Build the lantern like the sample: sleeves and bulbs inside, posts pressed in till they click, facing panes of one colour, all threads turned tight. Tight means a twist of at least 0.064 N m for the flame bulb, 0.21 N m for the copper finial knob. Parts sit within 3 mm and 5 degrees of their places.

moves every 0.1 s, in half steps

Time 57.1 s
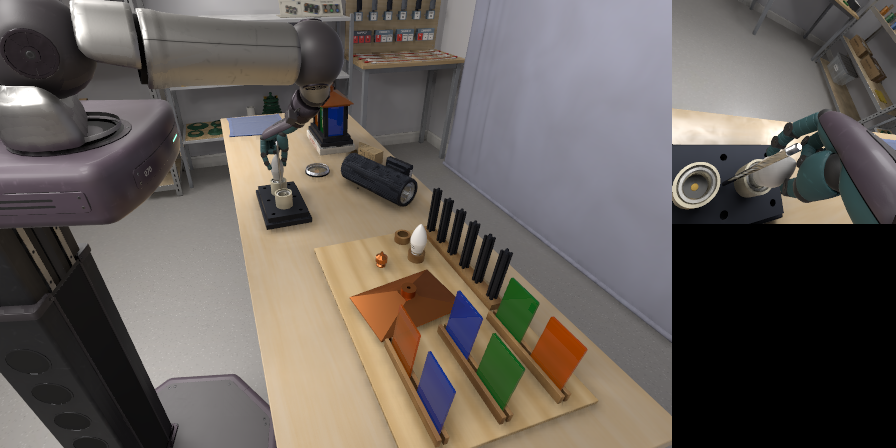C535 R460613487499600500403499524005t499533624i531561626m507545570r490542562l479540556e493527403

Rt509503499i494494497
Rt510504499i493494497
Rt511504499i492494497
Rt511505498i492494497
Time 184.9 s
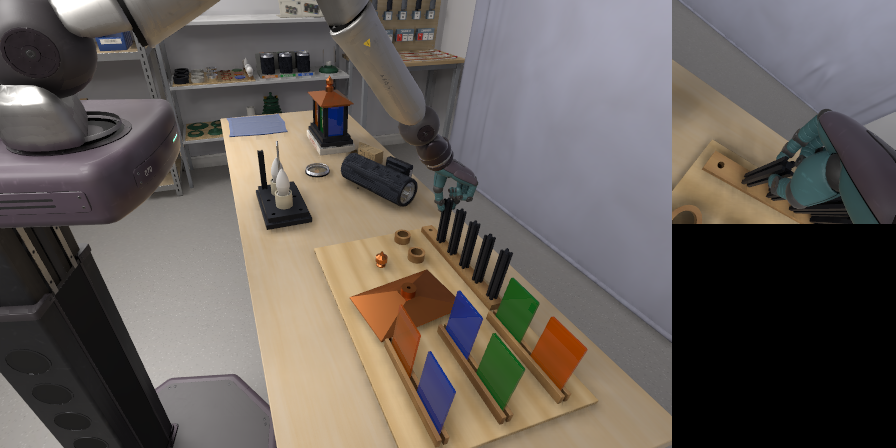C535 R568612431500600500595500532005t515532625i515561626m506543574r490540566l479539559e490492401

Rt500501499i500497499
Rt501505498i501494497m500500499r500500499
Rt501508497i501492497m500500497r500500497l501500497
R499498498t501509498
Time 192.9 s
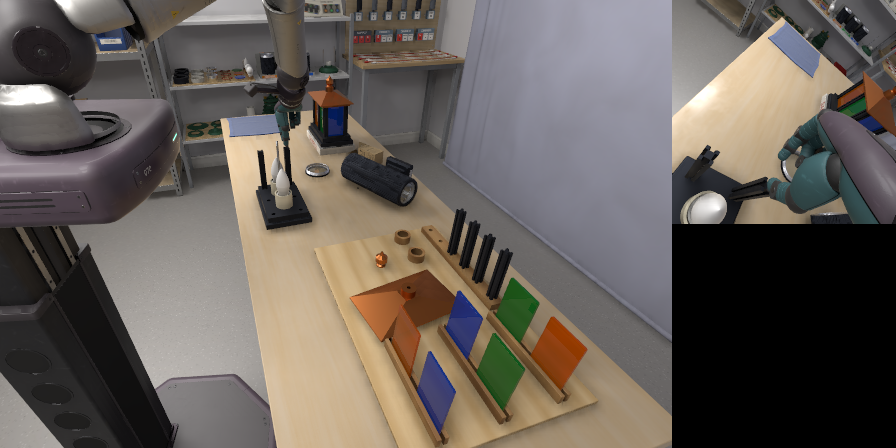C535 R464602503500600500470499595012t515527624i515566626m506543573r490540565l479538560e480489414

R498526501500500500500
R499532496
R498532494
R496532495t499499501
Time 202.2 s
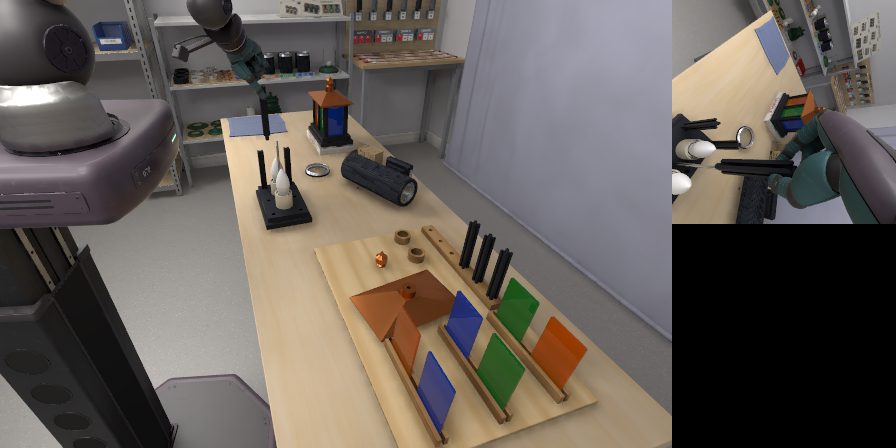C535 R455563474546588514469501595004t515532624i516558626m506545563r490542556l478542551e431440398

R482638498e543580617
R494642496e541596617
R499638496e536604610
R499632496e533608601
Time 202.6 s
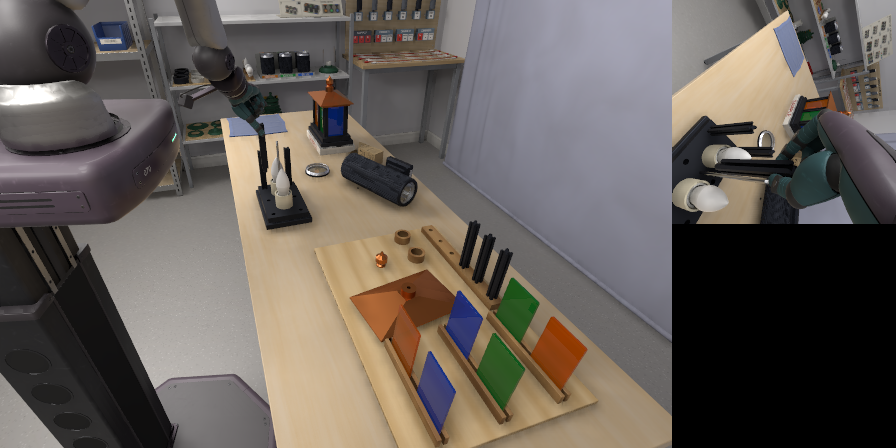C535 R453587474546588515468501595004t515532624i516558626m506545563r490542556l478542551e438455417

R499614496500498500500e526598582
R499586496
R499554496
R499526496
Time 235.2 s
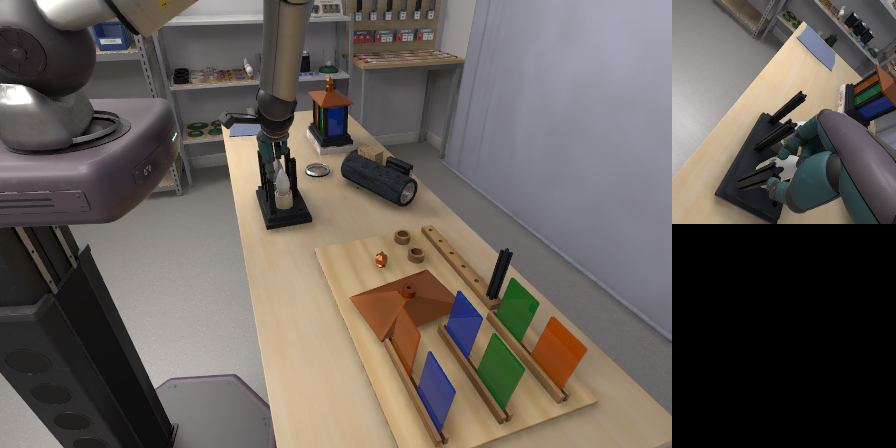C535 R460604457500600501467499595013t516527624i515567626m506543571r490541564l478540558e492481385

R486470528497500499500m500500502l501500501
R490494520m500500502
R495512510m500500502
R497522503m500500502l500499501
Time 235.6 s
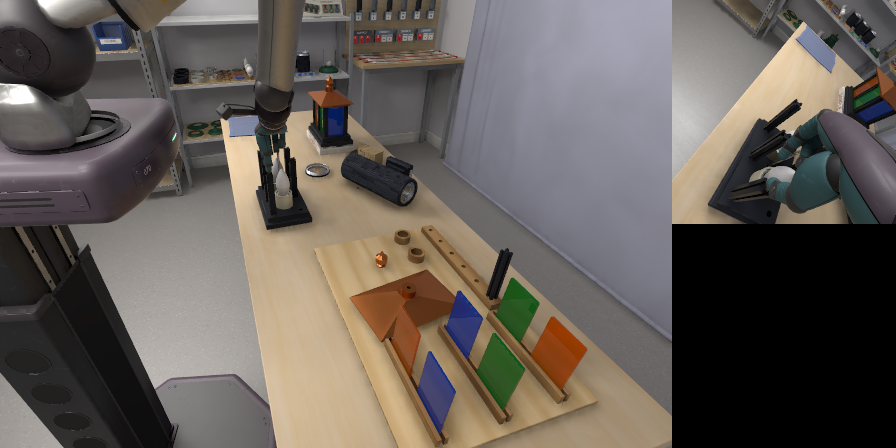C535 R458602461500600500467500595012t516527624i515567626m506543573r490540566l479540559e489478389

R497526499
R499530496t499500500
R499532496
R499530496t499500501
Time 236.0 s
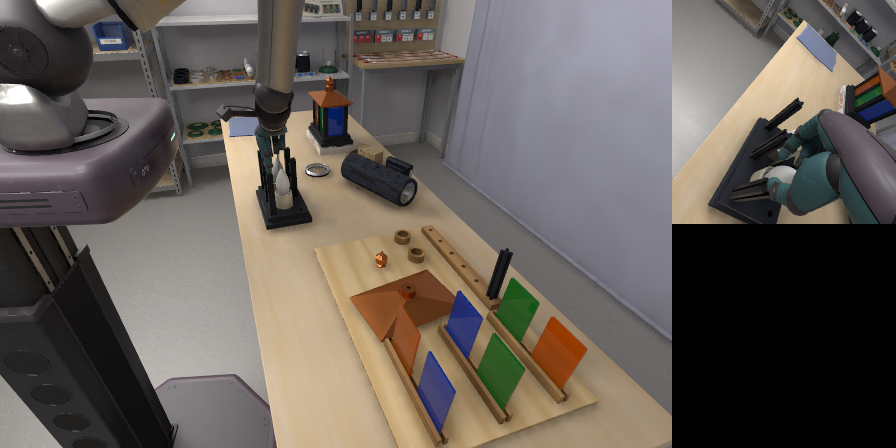C535 R458603461500600499468501595012t515528623i515566626m506543574r490540566l479539560e489478391

hold
hold
R499508496t499500502
R504484494t499498502i499501499
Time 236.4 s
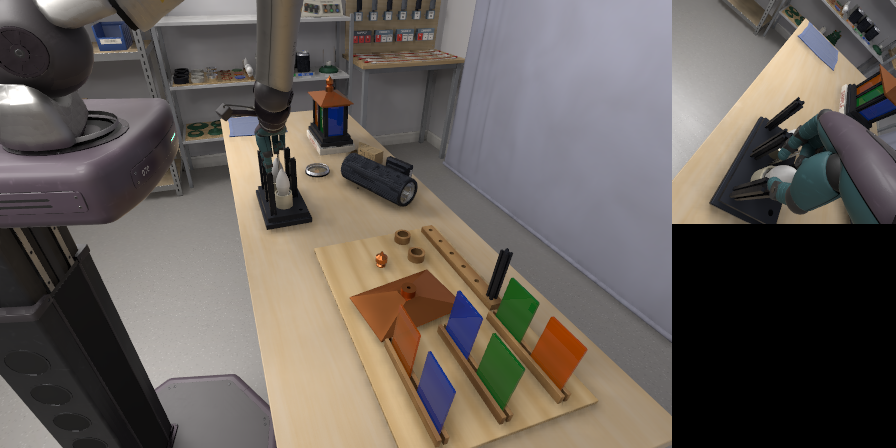C535 R458603461501600498468502595011t515528624i515566626m506543574r490540566l479539560e488478391

R522454484504508501500
R545426470504516501500i500501500
R573430447502528499500t500500499
R595454433502536499500t501500499
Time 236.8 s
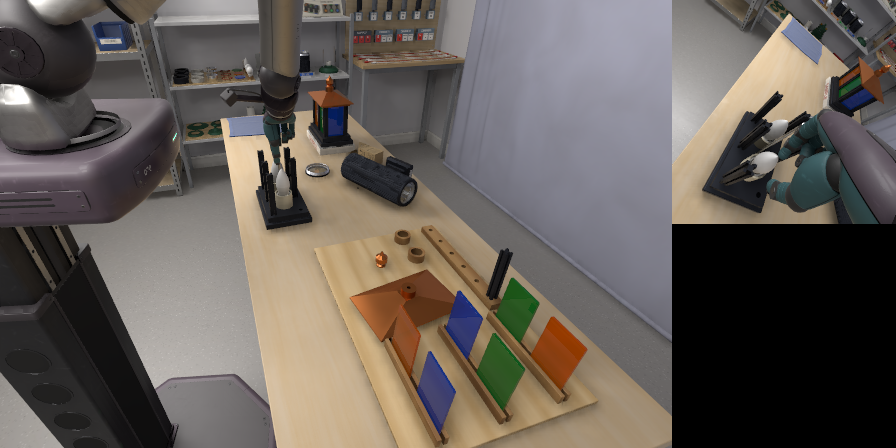C535 R467593456500600500478500597014t514526625i515567626m506543574r490540566l479539560e488471380

R612480425500542500500
R619492423500544500500
R621496422500544500500
R621498422500544500500
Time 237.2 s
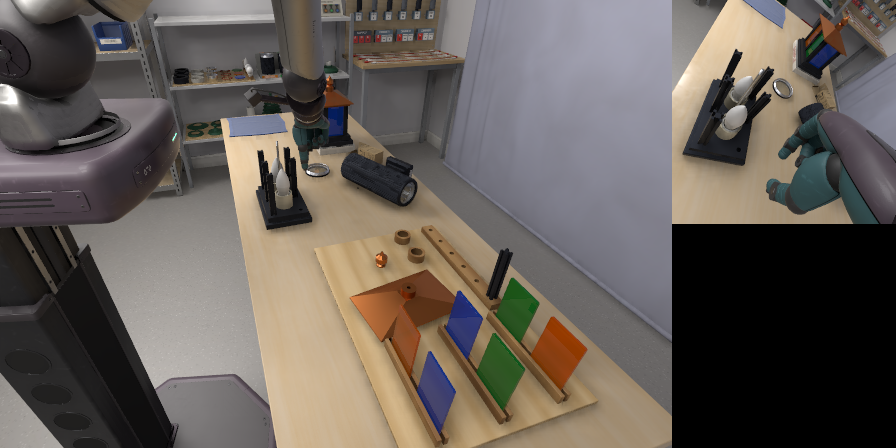C535 R487591444500600500503500600014t515526624i515567626m506543574r490540566l479539560e489469365

R621498422500544500500
R620498420500544500500
R620498420499546498500
R620498420499546498500
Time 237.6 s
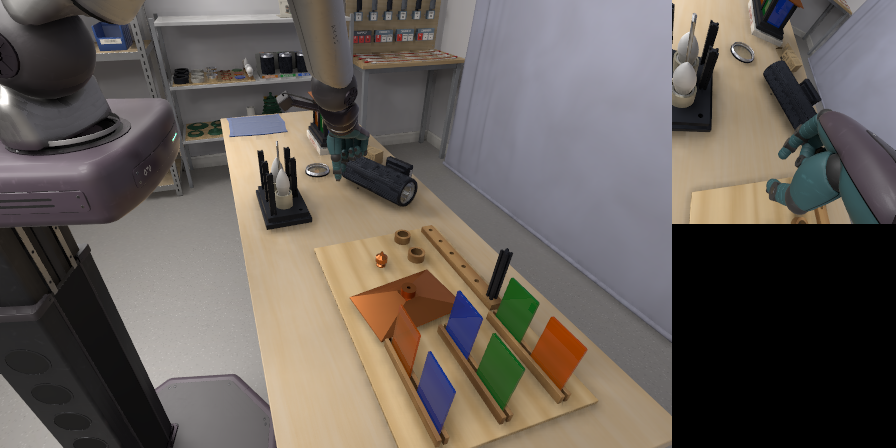C535 R508591430500600500529500596014t515526624i515567626m506543574r490540566l479539560e489469353

R621498422499546498500
R621498422500544500500
R619498423500544500500
R619498421500544500500
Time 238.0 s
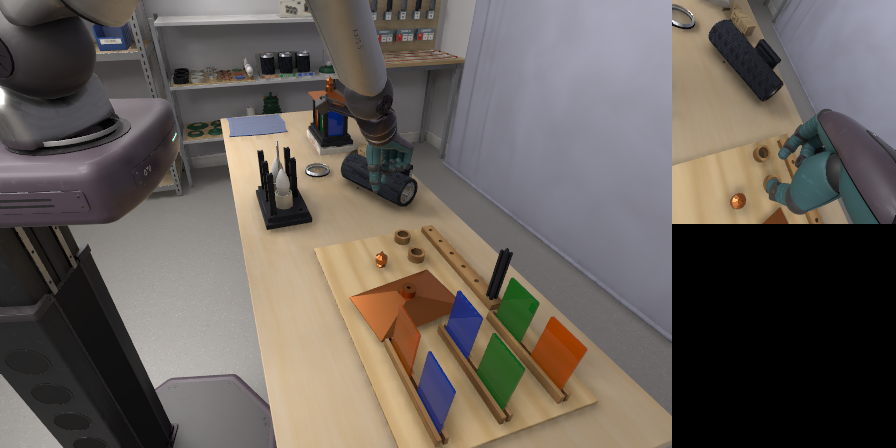C535 R528591418499600500553501585014t515526624i515567626m506543574r490540566l479539560e488469347

R619498423499544498500
R619498423499544498500
R621498422499546498500
R621496422499546498500
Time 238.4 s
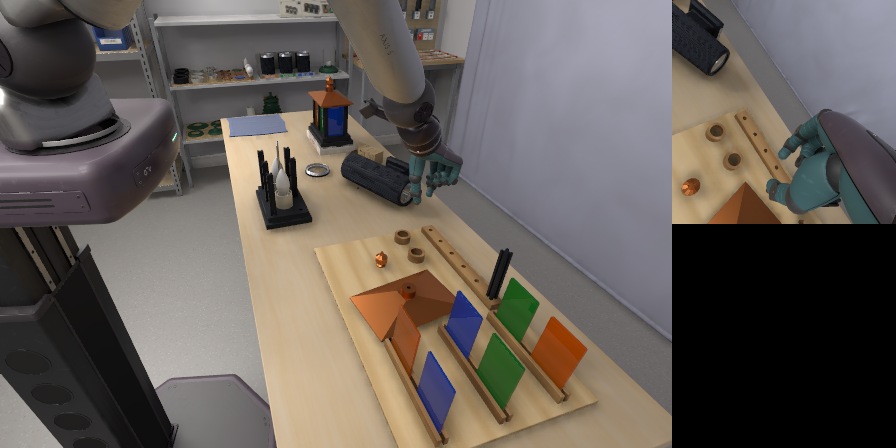C535 R549591405500600500573501568014t515526624i515567626m506543574r490540566l479539560e489471345

R621496422499544498500
R619498423499544498500
R619502423500544500500
R615508424499544498500
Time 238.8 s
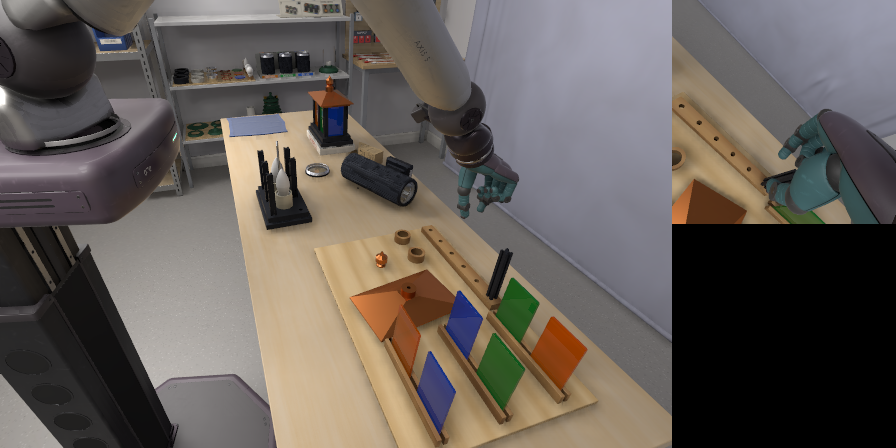C535 R570591392499600500588501547014t515526624i515567626m506543574r490540566l479539560e492475348

R600532436499538498500
R580554449499530498500
R550564468499520498500
R525558481
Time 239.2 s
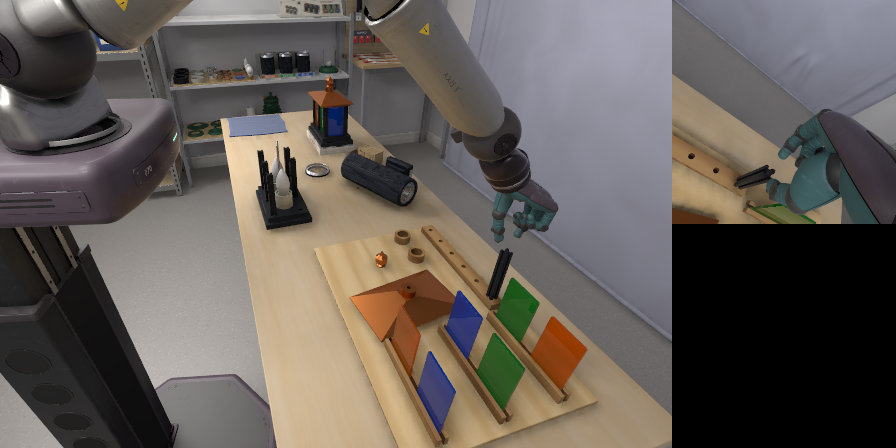C535 R583600384499600500595501532014t515526624i515567626m506543574r490540566l479539560e497485352

R508536493
R501516497
hold
R497500499500500500500
hold
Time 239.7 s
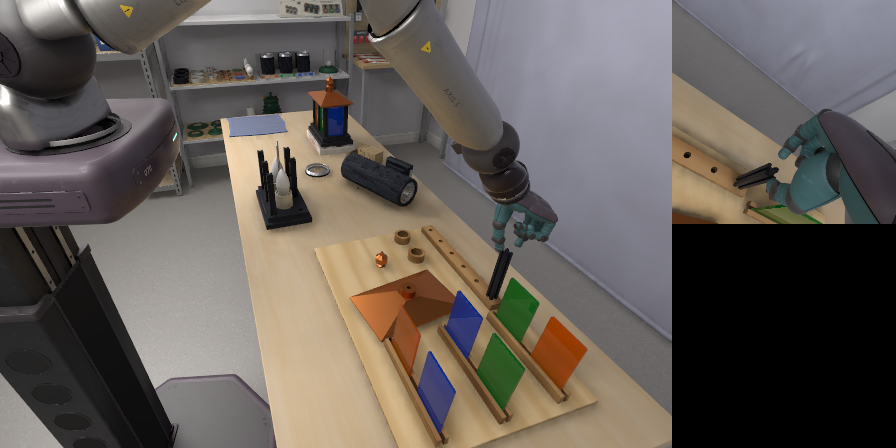C535 R584603383500600500595500531014t515526624i515567626m506543574r490540566l479539560e499488353

hold
R497516499
R497534499
R496546499
R497546499502500499500
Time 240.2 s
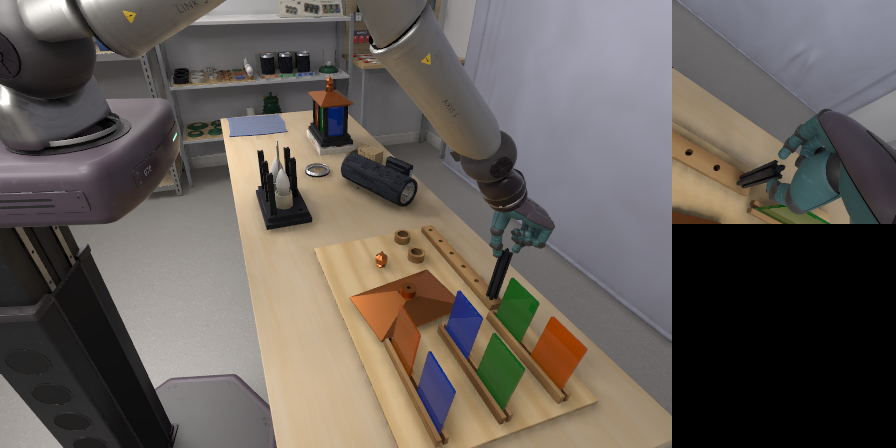C535 R584608383500600500595500531014t515526624i515567626m506543574r490540566l479539560e500492354

R497530499
hold
R497502499
Rt500505500i500494500
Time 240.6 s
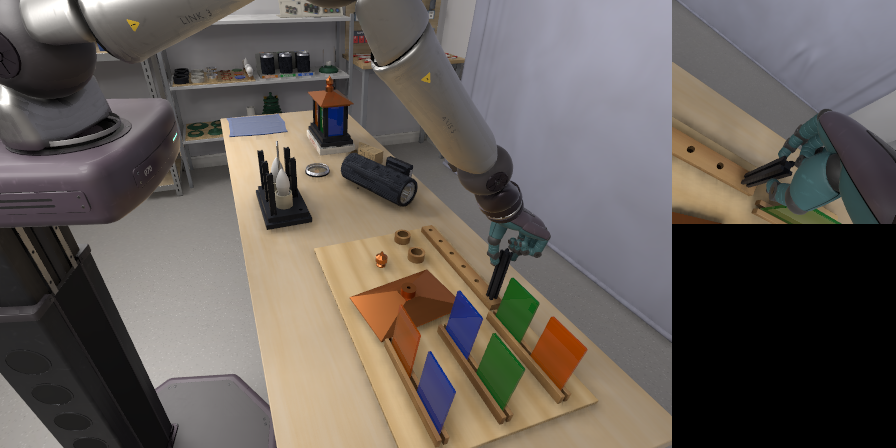C535 R584612383500600500595500531014t515526624i515567626m506543574r490540566l479539560e501495353

hold
Ri500494500
Rt500504500i501494500
Rt500504500i501494500
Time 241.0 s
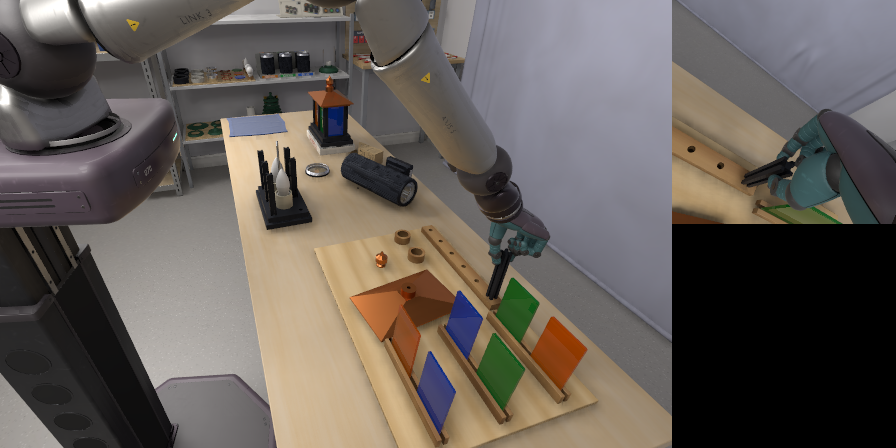C535 R583612383500600500595500531006t515531624i516561626m506543574r490540566l479539560e501495353

Rt500504500
Rt500503499i500495498m500500499
Rt501507498i501492497m500500497r500500497l501500498
Rt501508497i501492497
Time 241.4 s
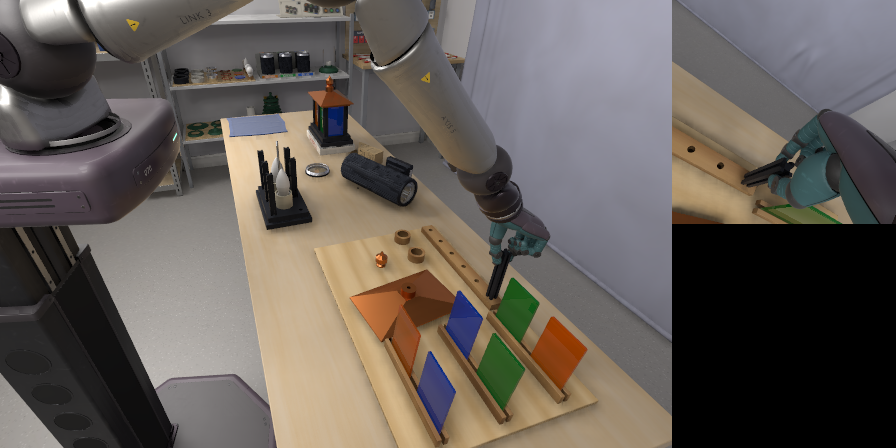C535 R583612383500600500595500531004t515531625i516558626m506544573r490540565l479539559e501495353

Rt501510497i502491497m500500497r500500497l501500497
Rm500500497r500500497l501500497
Rm500500497r500500497
Ri501491497m500500497r500500497l500500498
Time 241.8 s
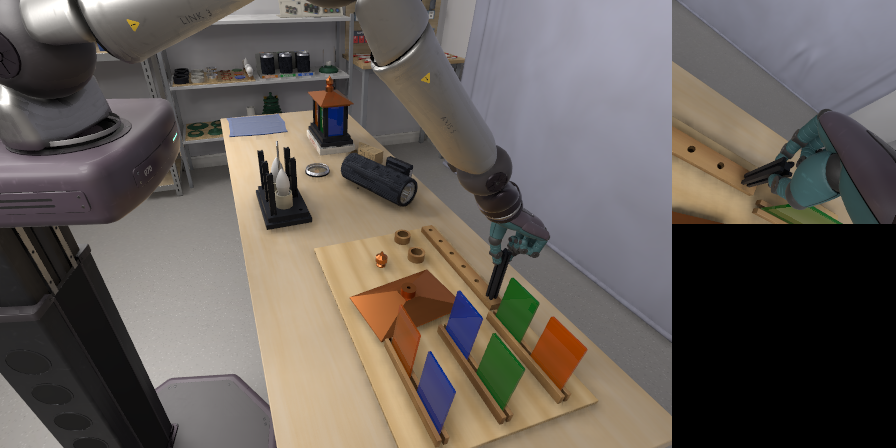C535 R583612383500600500595500531004t515532624i517558626m506544569r490540561l479539555e501495353

Rm500500497r500500497l500500498
Rm500500497l500500498
R497486499m500500497r500501498l500501498
R497466499
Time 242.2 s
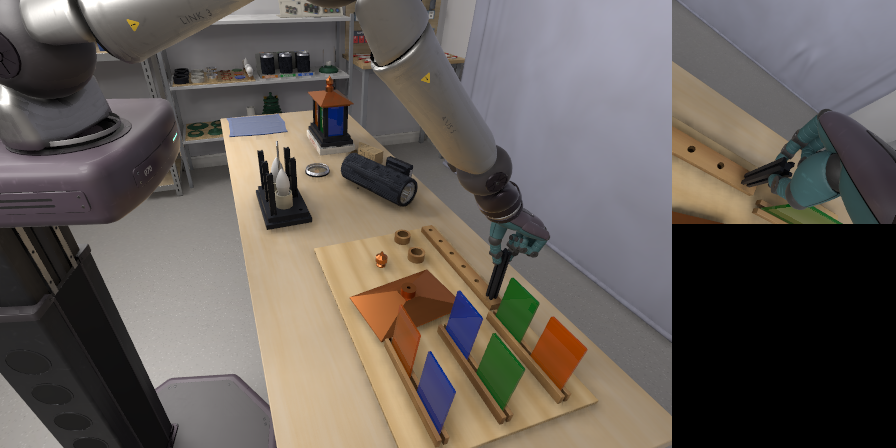C535 R583612383500600500595500531004t515532624i516558626m506544566r491540558l479539553e501495353

R493438509500496500500m500501497r499501498l500501499
R484412527500488500500
R470408553500478500500
R450426583500466500500r500502499l500501499
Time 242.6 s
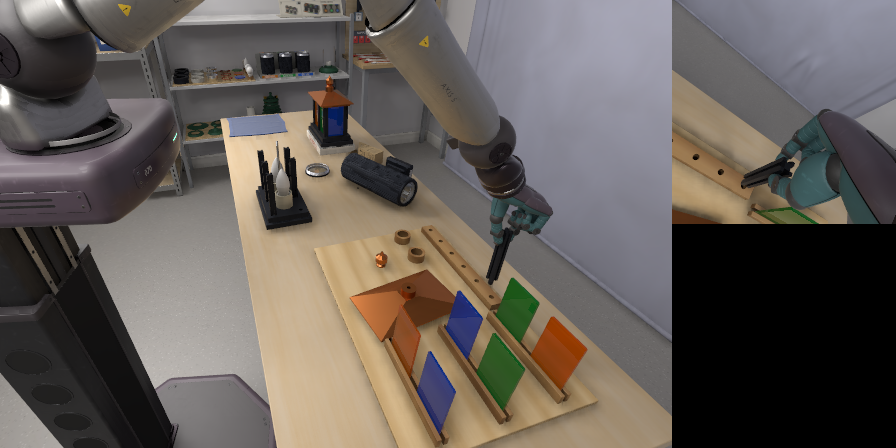C535 R581600387500600500593500536004t515532624i516558626m506545563r490541557l478540552e498485352

R434452603501458502500
R422472612501452502500
R416480612501450502500
R410482607500450500500
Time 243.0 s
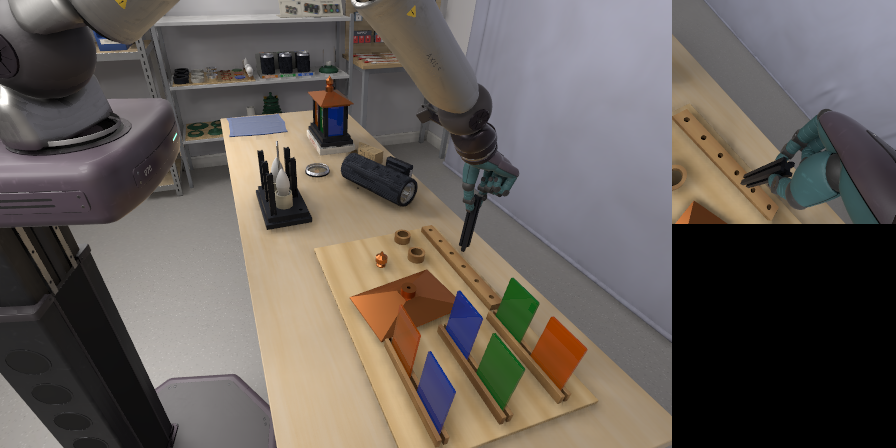C535 R570593405499600500581501559004t515532624i516558626m506545563r490543556l478541551e495481351

R405482605500450500500
R400482602500450500500
R394484598501450502500
R389484594501452502500
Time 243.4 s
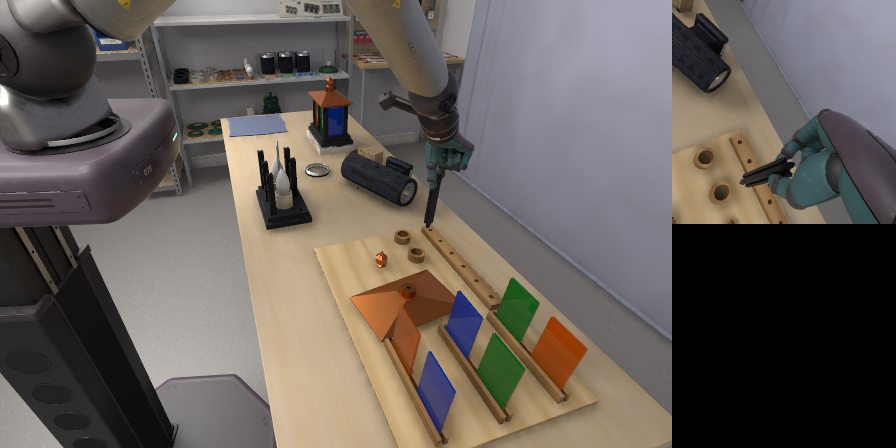C535 R556591420500600499563501578004t515532624i516558626m506545563r490543556l478541551e495479351

R385484589501452502500
R381482586500452500500
R380482580500452500500
R378482576500454500500
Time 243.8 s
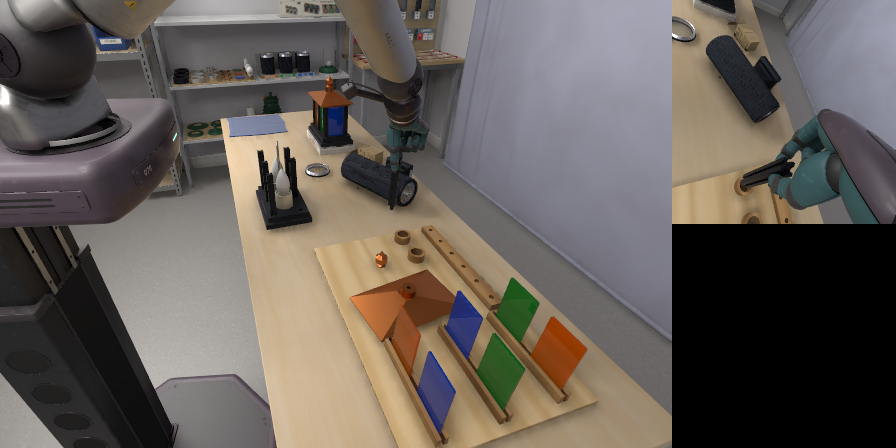C535 R534588437500600499536501593004t515532624i516558626m506545563r490543556l478541551e494477354

R374484571501456502500
R371484566501456502500
R367484561501456502500
R367482557500456500500
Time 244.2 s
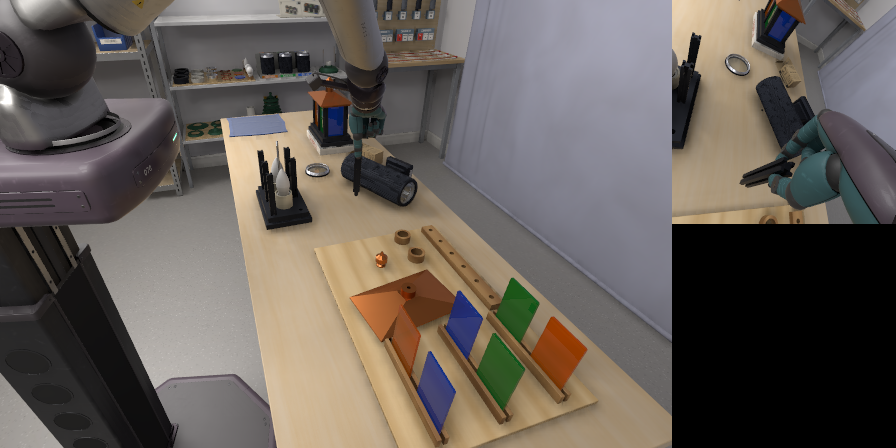C535 R513586449500600499510501599004t515532624i516558626m506545563r490543556l478541551e493476358

R367484555500456500500
R365484551500458500500
R370502545501462502500
R378530538501466502500
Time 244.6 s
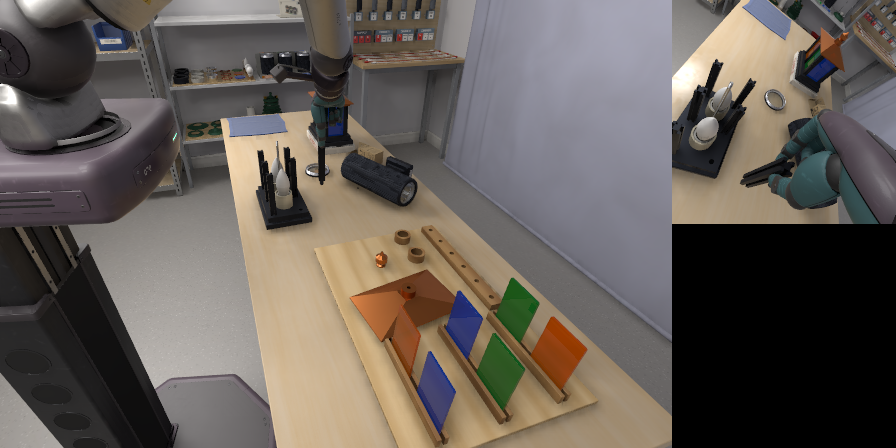C535 R493584458500600498488502599004t515532624i516558626m506545563r490543556l478541551e492474365

R404564529501472502500
R440594517500482500500
R470598506
R489584499
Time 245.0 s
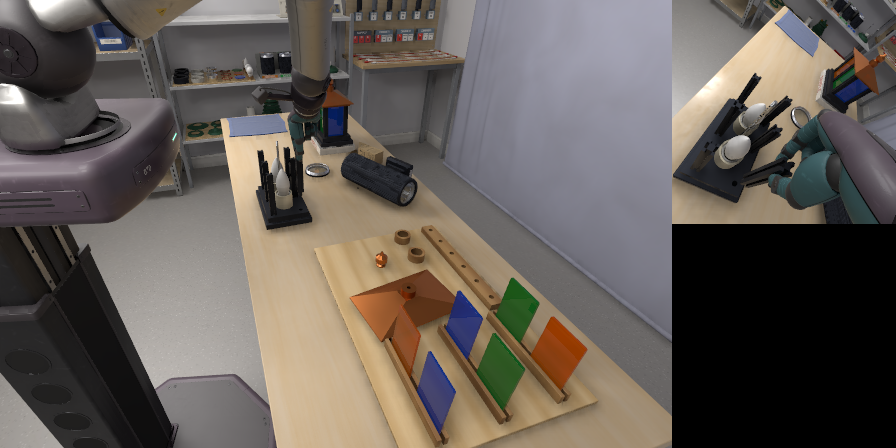C535 R478597463500600498473502596004t515532624i516558626m506545563r490543556l478541551e495482376

R495556498
hold
Rt502510498l500501500
R499500498
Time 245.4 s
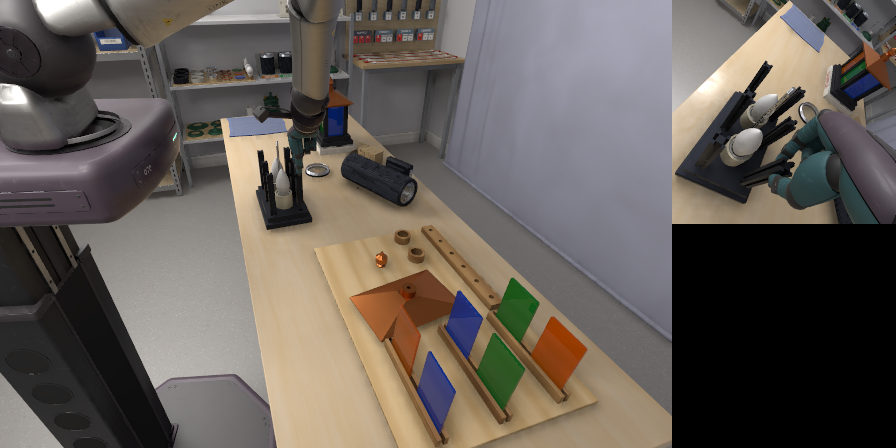C535 R478604463500600498473502596004t515532624i516558626m506545563r490543556l478541551e497487378

hold
hold
hold
R499502498502496499500
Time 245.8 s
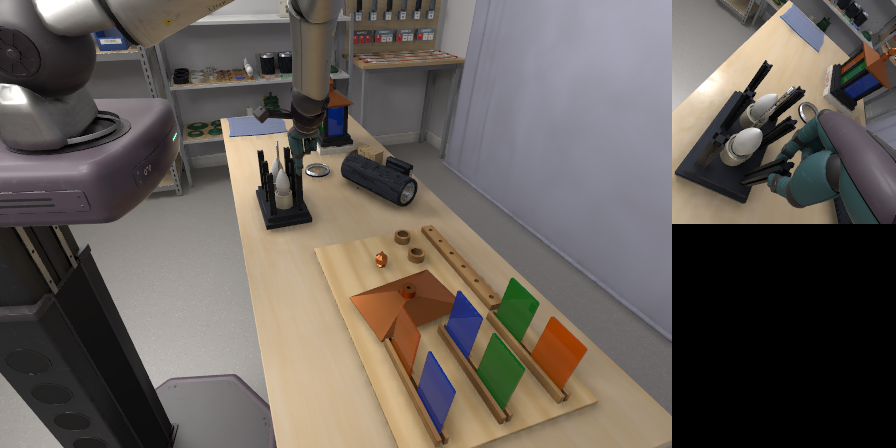C535 R478605463500600498473502596004t516532625i516558626m506545563r490543556l478542551e497487378

R500508500501494497500
R499512498
R499512498
R497512497
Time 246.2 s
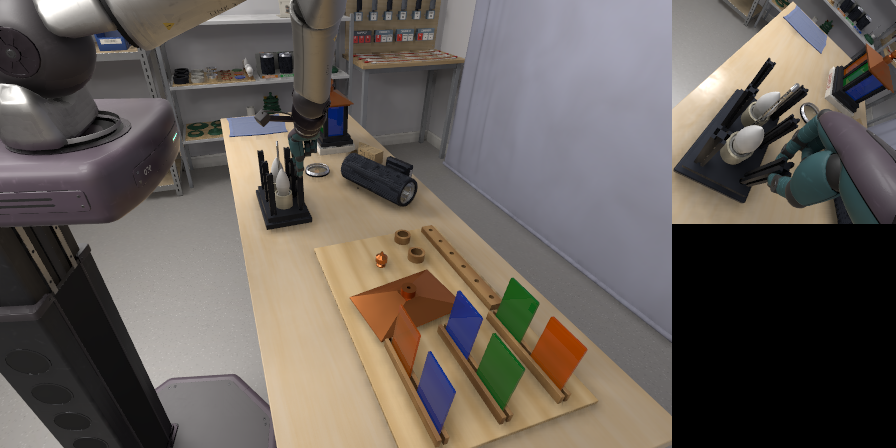C535 R478606463501600499471502596004t516532625i516558626m506545563r490543556l478542551e498490378

R497512499
R497514499
R499514498
R499512498
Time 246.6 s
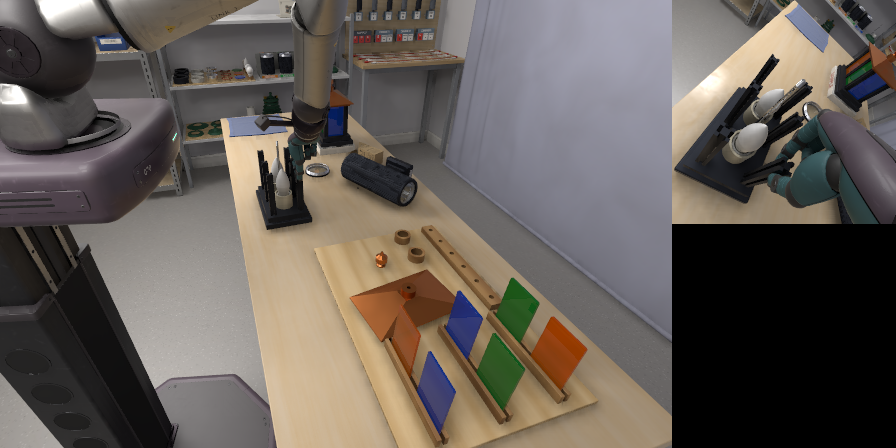C535 R478609463501600499471502596004t516532625i516558626m506545563r490543556l478542551e498492379

R499510498
hold
R499498496
R499496496
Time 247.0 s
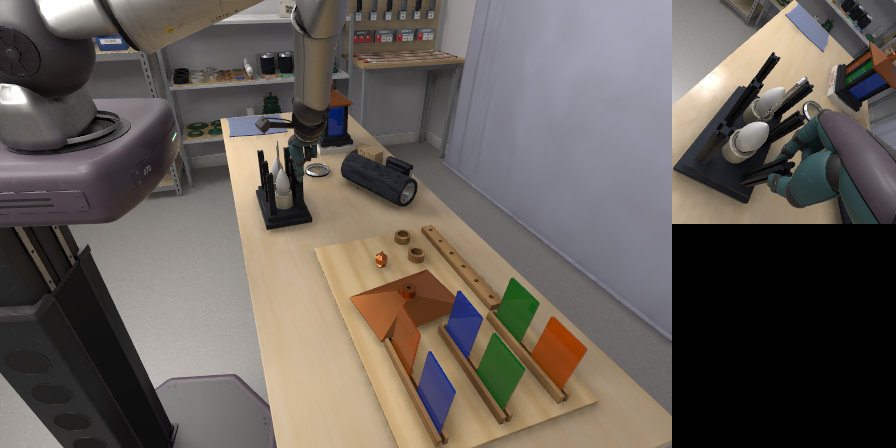C535 R478610463501600499471501596004t516532625i516558626m506545563r490543556l478542551e498492379

hold
hold
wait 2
Rt500506499i500495499
Rt500501500i500499500
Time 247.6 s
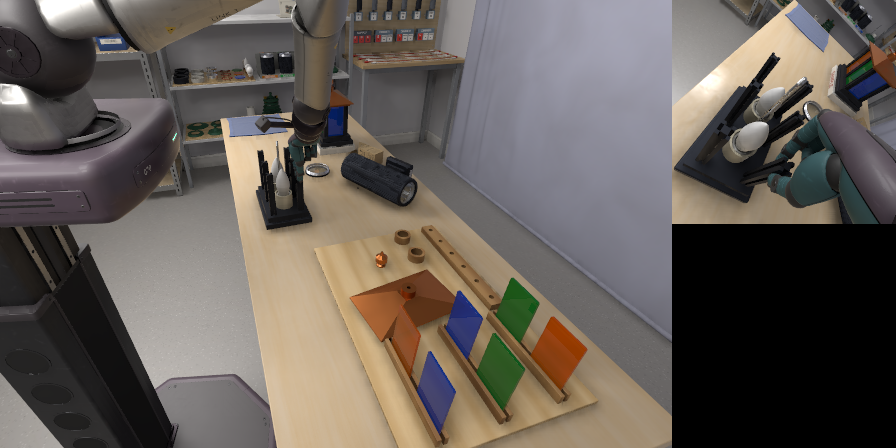C535 R478609463501600499471502596004t516532625i516558626m506545563r490543556l478542551e498492379

Rt500498500i500502500
Rt500496500i500504500
Rt500494499i499507499m500500502r500499502l500499501
Rt499496499m500499505r500499504l501498503
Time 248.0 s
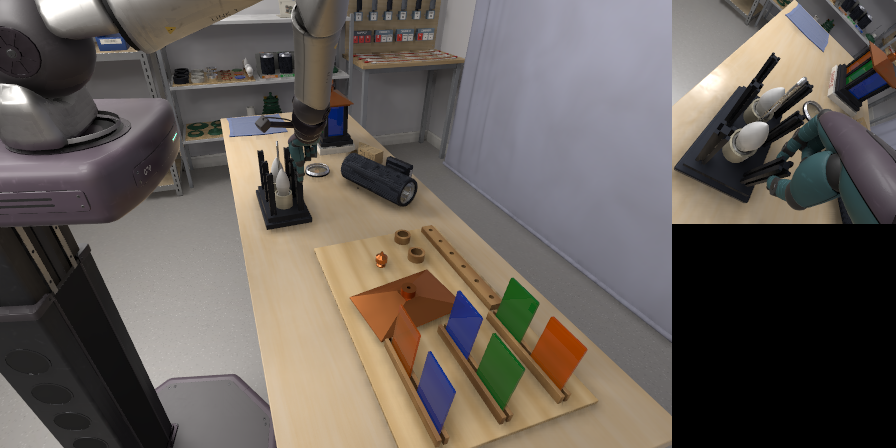C535 R478609463501600499471502596010t516528625i516562626m507545563r490542556l478542551e498492379

Rt499499500m500497506l501498506
Ri500501500m500499506r500499506l501499503
R497490499m500501504l500500502
R497470499t500501500m500501504r500499505l500500502
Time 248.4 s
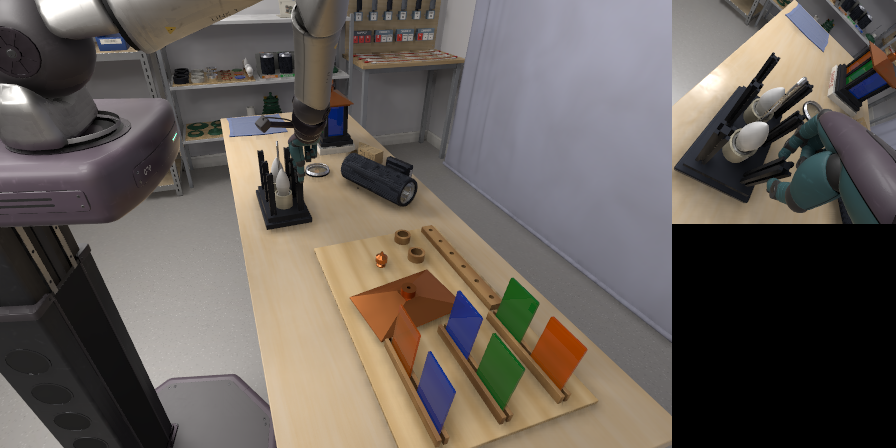C535 R478609463501600499471502596013t515527625i515566625m507543570r490541563l478540556e498492379

R495454504503500501500r500500502
R491446518r500500502
R488456525503498503500m500500502l500500501
R487478524l500500501
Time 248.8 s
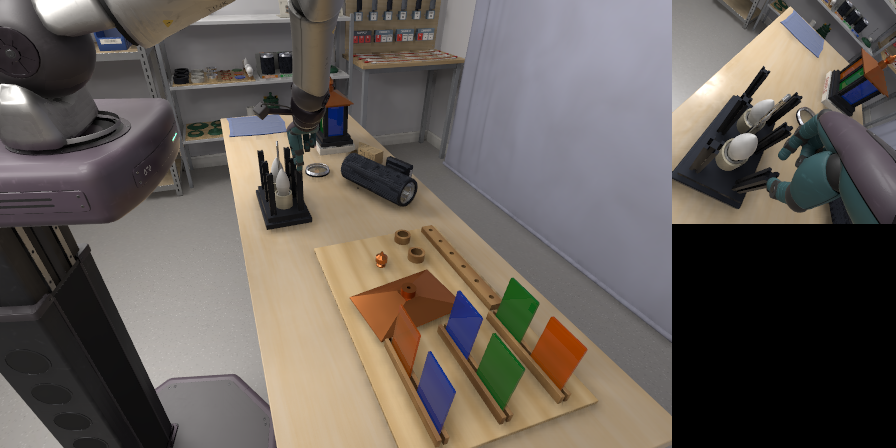C535 R477602465500600500470500596012t515527625i515566625m507543573r490540566l478540558e497487378

R491502516503500501500
R495518504
R498526501l501500501
R499528498
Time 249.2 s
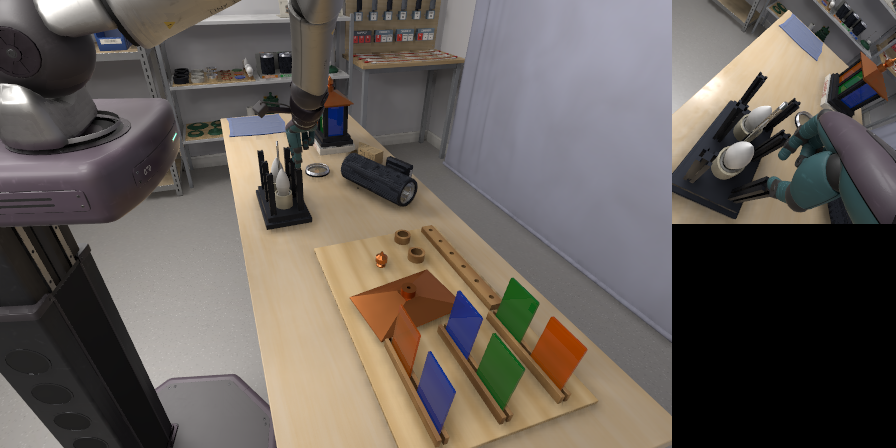C535 R476602468500600501470499596011t515529624i515566625m507543574r490541566l478540559e497489380

R499532496l501499501
hold
hold
hold
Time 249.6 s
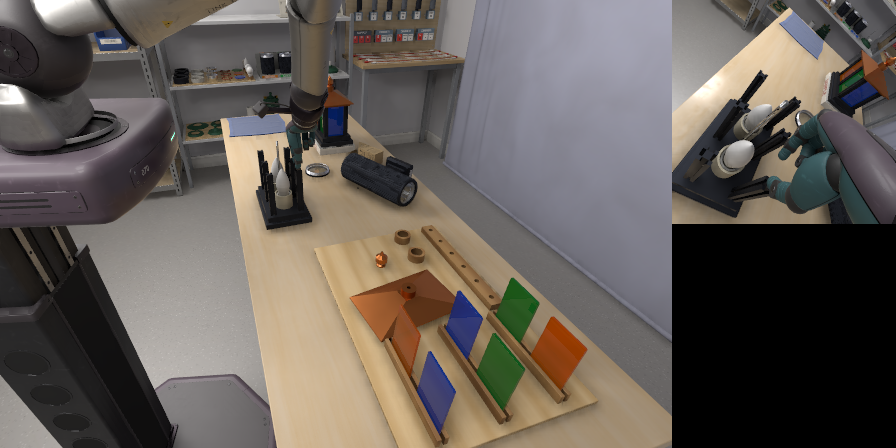C535 R477603467500600500471500596011t516529624i515566625m507543574r490540566l479539560e497489381

R499510496t499498501
R504486492503500501500t499502501i500496500
R522454484503506501500t499502501
R546428474504514501500t499502500i500498500
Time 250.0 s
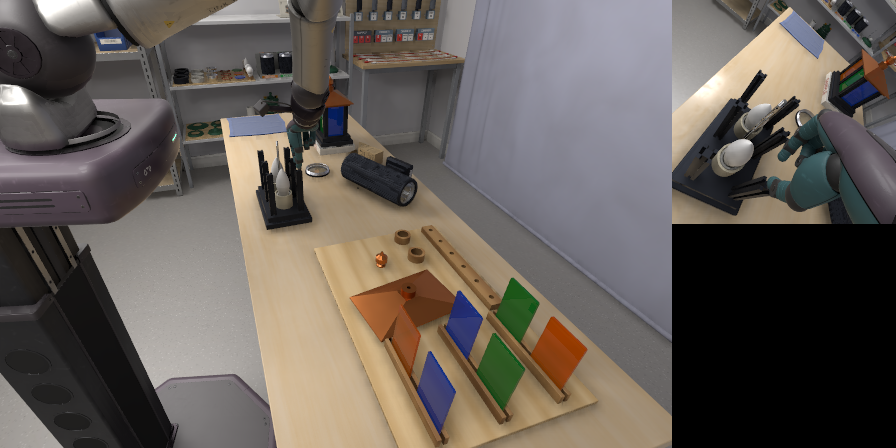C535 R478601467500600499471500596009t515529625i515563625m507543574r490540566l479539560e496487379

R575430455502524499500t501508498i501493498m500500497r500500498l500500498
R599456438502532499500t500501500i499500500m499500500r500499500l500501500
R615482428500538500500t500504499i500497499m499500500r500500499l500500499
R619496421500540500500t500506499i501495499m500500497r500500497l500500498
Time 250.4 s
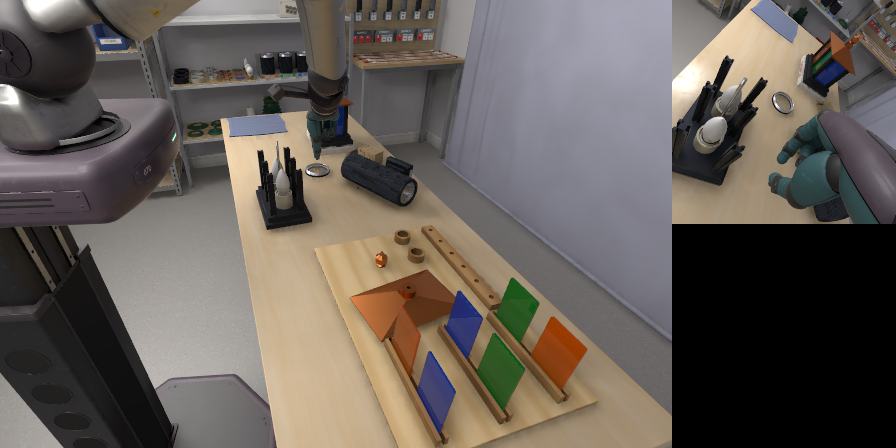C535 R493592458500600501487499599004t515533624i516561625m506543574r490540565l479539559e496481366

R617500415500542500500t500498501i500502501m500500501r500500501l500500501
R613502412500542500500
R610502407500542500500t500495501m500500502r500500502l500500502
R606502404500544500500m500500501
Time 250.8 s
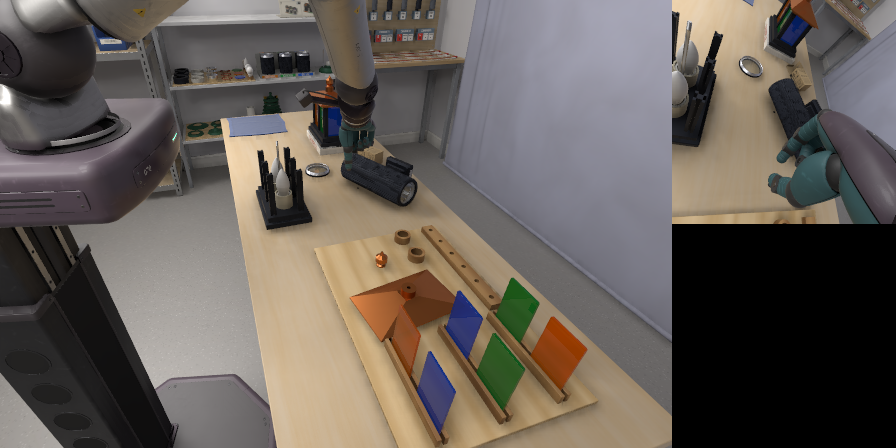C535 R512593444500600501512499599006t515532625i516562626m506543574r490540566l479539560e495480354

R603502399499544498500
R597502394499544498500
R593504389499544498500
R587502385500546500500
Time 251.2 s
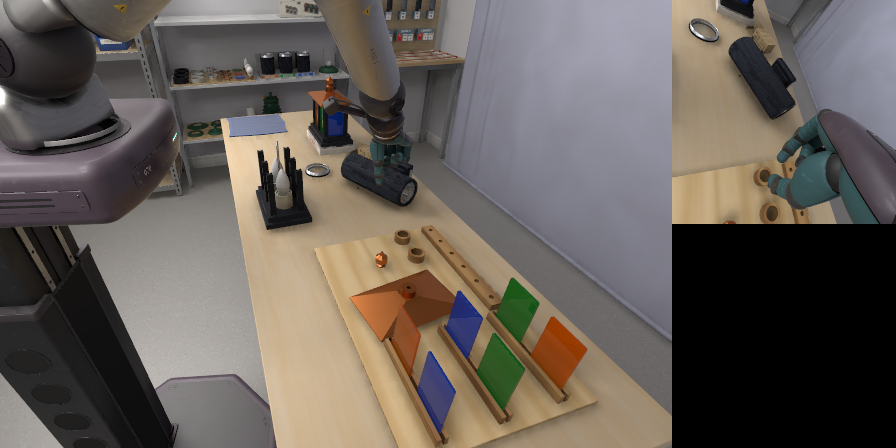C535 R529593427500600500537500593006t515531624i516562626m506543574r490540566l478539560e493478345

R584502382500546500500
R576502378500546500500
R569502375499546498500
R563502370499546498500
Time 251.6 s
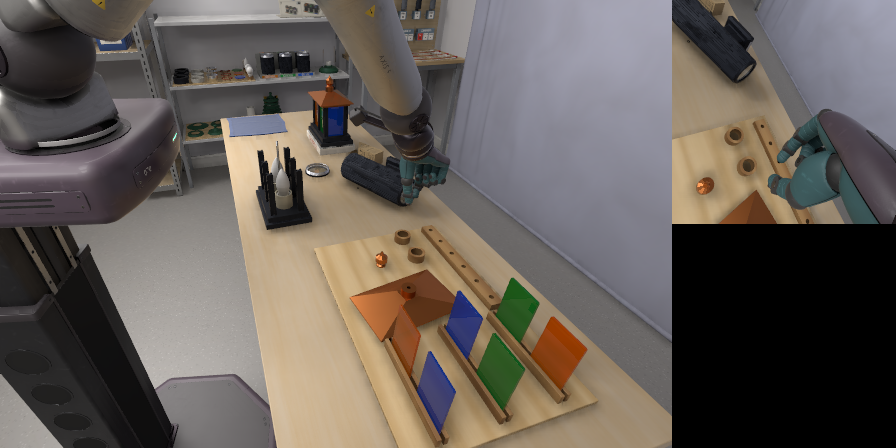C535 R543594407500600501560499580006t515531624i516562626m506543574r490540566l478539560e490477337

R556502368499546498500
R553502365500546500500
R545502362500546500500
R539502362500544500500
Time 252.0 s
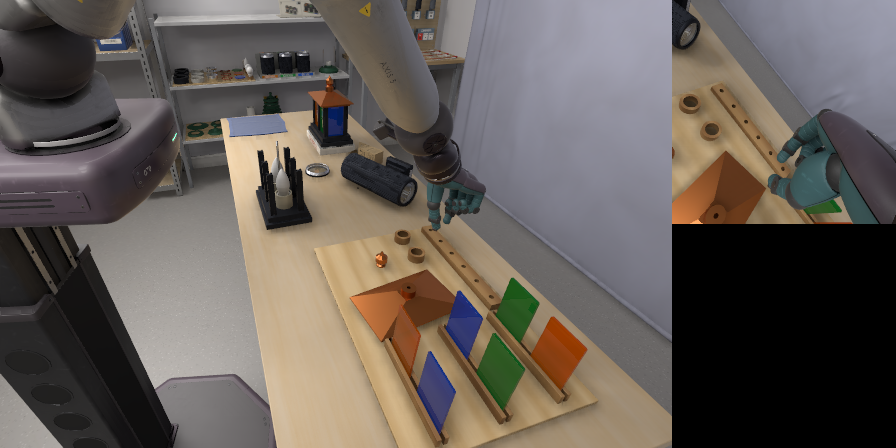C535 R553594384500600501580499561006t515531624i516562626m506543574r490540566l478539560e487475331

R530506360500544500500
R524514362498542501500
R518536380497536499500
R512560405497528499500
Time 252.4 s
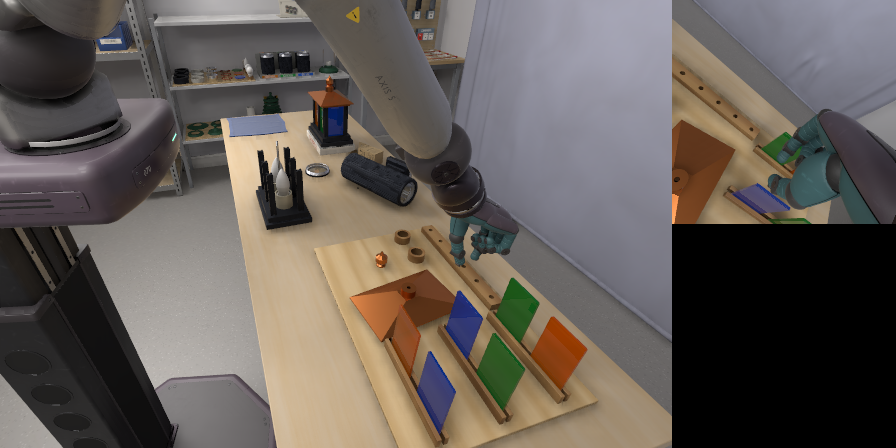C535 R558597362500600500592500539006t515531624i516562626m506543574r490540566l478539560e485475326

R504568439500518500500
R502558468500510500500
R498536488
hold
